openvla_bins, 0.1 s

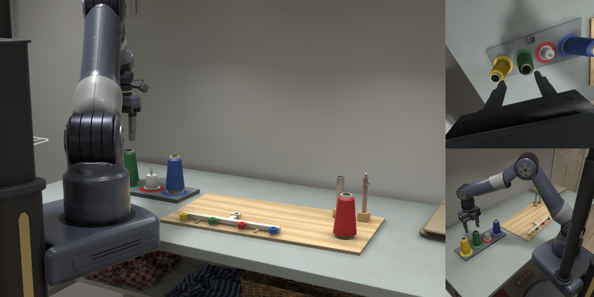R -301 -39 1926, 0 98 21, 87 11 -48, 62. Camera 544, 0 -98 -21

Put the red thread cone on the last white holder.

144 130 117 128 128 128 145
